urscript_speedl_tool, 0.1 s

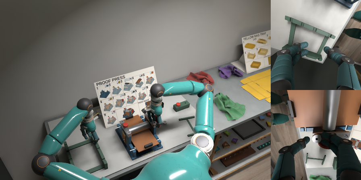R 106 1012 967, -1 100 1, -46 -2 89, 32, tips 0 -25 145, 12 24 146, -12 24 146. L -232 996 833, 1 100 -1, 70 -1 -71, 42, tips 0 30 146, 12 -29 146, -12 -29 146. Base. Camera 1177, 0 63 78, 100 0 0

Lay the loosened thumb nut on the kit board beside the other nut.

speedl(in_tool([0.005, 0.003, 0.001, 0.00, 0.00, 2.25]), a=5) # right
rq_move(187) # right
set_thumb([0.000, 0.000, 0.000]) # right
set_index([0.000, 0.000, 0.000]) # right
set_middle([0.000, 0.000, 0.000]) # right
speedl(in_tool([0.000, 0.000, 0.000, 0.00, 0.00, 0.00]), a=5) # left
rq_move(170) # left
set_thumb([0.000, 0.000, 0.000]) # left
set_index([0.000, 0.000, 0.000]) # left
set_middle([0.000, 0.000, 0.000]) # left
set_base([0.000, 0.000, 0.00])
